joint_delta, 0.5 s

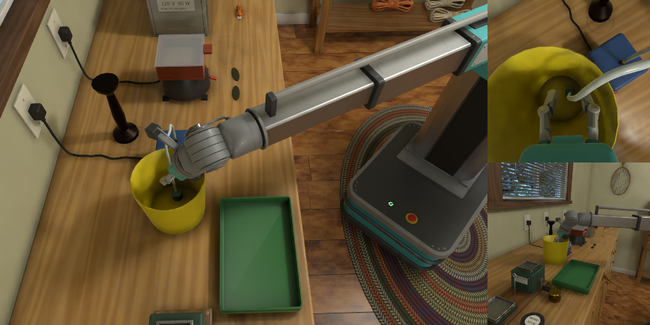R joints 19 226 228 -30 -71 61, 962 -411 113, 15 -55 -82, -97 -26 0, 35. Torso joints 649. Camera 1188 29 839, -41 -39 -83, -69 73 0

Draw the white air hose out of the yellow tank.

R504501502514497493500
